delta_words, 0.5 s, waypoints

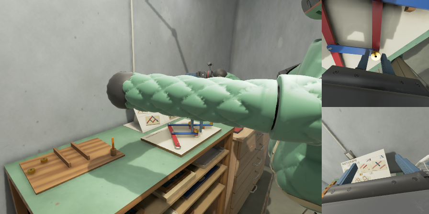R 202 163 1365, -92 7 40, 40 23 89, 110. L 194 405 971, 0 100 0, 100 -1 -9, 34. Camera 1345, 0 28 96, 100 0 0

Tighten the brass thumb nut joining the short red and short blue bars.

R right 0 L right 0 ccw 65
